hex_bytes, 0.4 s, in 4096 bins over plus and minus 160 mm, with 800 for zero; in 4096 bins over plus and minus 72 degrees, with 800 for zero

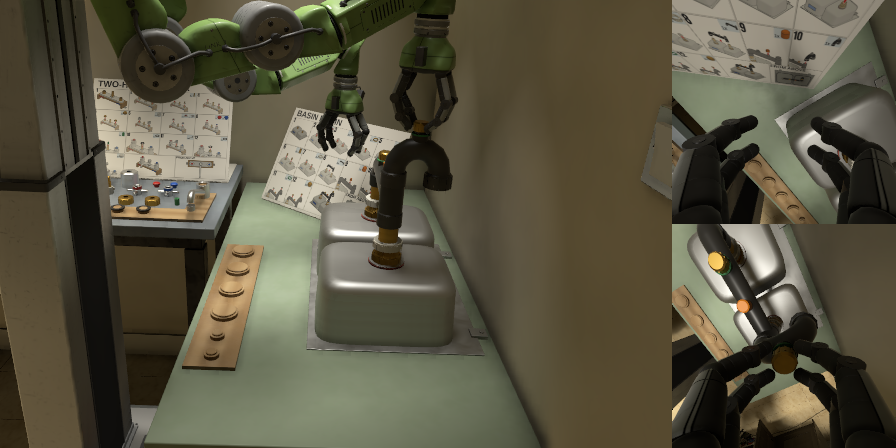R 166 229 1045, 0 100 0, 91 0 -42, 23, tips 18 -20 147, 18 19 146, -18 19 146, -18 -19 146. L 35 394 1458, 0 100 0, 84 0 -55, 58, tips 19 37 146, 18 -37 146, -18 -37 147, -18 37 147. Base. Camera 637, 2 38 92, 100 -5 0

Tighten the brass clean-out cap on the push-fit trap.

7FF7FB7FD8027FE4E6C4E8008008008007E87FF8007F37FF80080F8008008008008008008008A2800800800800800800800800800800800800800800800
